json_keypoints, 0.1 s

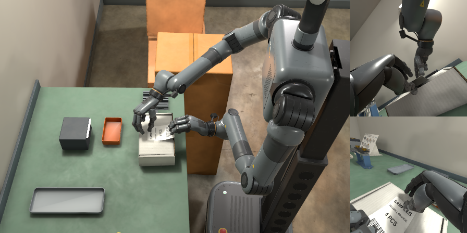R 554 30 93, -10 53 -84, 85 49 20, 19, tips 11 28 124, 25 63 125, 6 63 125, -13 40 67. L 440 12 97, 87 19 -46, -44 -13 -89, 16, tips 17 -31 124, 25 -63 125, 6 -63 125, -14 -63 121. Base. Camera 346 978 1332, 6 -64 -77, -99 -13 3
{"right": {"points": [567.1, -33.4, 193.8, 538.2, 20.3, 88.7, 570.8, 39.2, 96.4], "thumb": [11.0, 27.9, 123.6], "index": [25.0, 63.0, 124.7], "middle": [5.6, 62.8, 124.6], "ring": [-13.1, 40.2, 66.9]}, "left": {"points": [335.9, -10.6, 152.2, 432.0, 9.6, 80.9, 447.8, 14.4, 112.7], "thumb": [16.5, -30.6, 124.0], "index": [24.9, -63.0, 125.0], "middle": [5.6, -62.8, 124.5], "ring": [-14.0, -63.2, 120.7]}, "base": [0.0, 0.0, 0.000]}

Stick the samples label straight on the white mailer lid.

{"right": {"points": [555.3, -35.7, 197.4, 527.7, 18.4, 92.3, 559.3, 36.8, 100.1], "thumb": [15.1, 29.4, 123.6], "index": [24.7, 63.2, 124.7], "middle": [5.6, 62.9, 124.6], "ring": [-13.2, 40.2, 67.0]}, "left": {"points": [339.8, -9.6, 153.0, 436.0, 10.6, 81.9, 451.8, 15.4, 113.6], "thumb": [16.7, -30.7, 124.0], "index": [24.8, -62.9, 125.0], "middle": [5.6, -62.2, 124.7], "ring": [-14.2, -62.6, 121.0]}, "base": [-0.1, 0.0, 0.000]}
